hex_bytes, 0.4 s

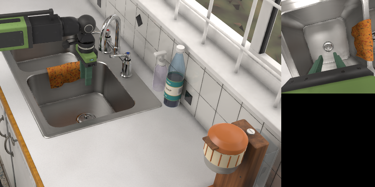R -136 1054 1429, 0 100 0, -47 0 88, 42. Camera 1283, 5 61 79, 100 -9 0

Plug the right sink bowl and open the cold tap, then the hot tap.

72975C7DC6237CB85D4CC
